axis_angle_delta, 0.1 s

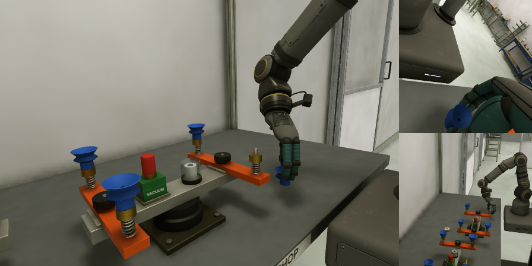R 283 111 60, 0 0 -100, -69 73 0, 32, tips 13 18 104, 18 62 105, 4 63 105. Base. Camera 58 506 247, 76 -61 -23, -63 -77 -6

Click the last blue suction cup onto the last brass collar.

position: 0.2 3.3 6.9; rotation: -0.02 0.10 -0.99 2.3; gripper: 1.7; thumb: 0.0 0.9 -0.2; index: 0.0 -0.6 -0.1; middle: 0.0 -0.4 -0.1
